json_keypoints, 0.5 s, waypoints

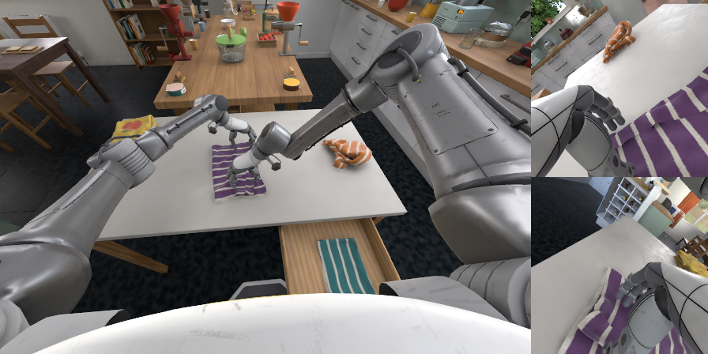R 539 40 843, -1 2 -100, -4 100 2, 65, tips 12 9 134, 25 92 135, 6 87 135, -11 87 132. L 750 43 844, 1 -3 -100, -13 99 -3, 57, tips 12 -12 134, 25 -85 136, 6 -85 135, -12 -86 131. Base. Camera 131 -6 1414, 60 -5 -80, -9 -100 0
{"right": {"points": [539.5, 37.5, 963.1, 540.5, -2.4, 842.3, 537.2, 82.1, 844.0], "thumb": [11.7, 8.7, 133.9], "index": [24.7, 92.4, 135.5], "middle": [6.4, 86.6, 135.3], "ring": [-11.2, 86.9, 131.8]}, "left": {"points": [748.8, 46.1, 963.5, 744.8, 80.7, 842.4, 755.0, 4.4, 844.8], "thumb": [12.3, -12.2, 134.2], "index": [24.7, -85.4, 135.5], "middle": [6.5, -85.4, 135.4], "ring": [-11.5, -86.1, 131.4]}, "base": [0.0, 0.0, 0.000]}

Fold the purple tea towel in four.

{"right": {"points": [555.1, 40.1, 963.1, 555.3, 19.0, 842.6, 552.8, 65.9, 843.6], "thumb": [15.3, 28.1, 134.0], "index": [24.7, 70.8, 135.5], "middle": [6.3, 69.0, 135.4], "ring": [-11.1, 69.6, 131.2]}, "left": {"points": [733.1, 41.9, 964.4, 731.6, 60.4, 843.8, 736.4, 16.4, 845.1], "thumb": [15.7, -31.1, 134.2], "index": [24.7, -68.9, 135.6], "middle": [6.5, -69.8, 135.5], "ring": [-11.5, -70.0, 131.4]}}
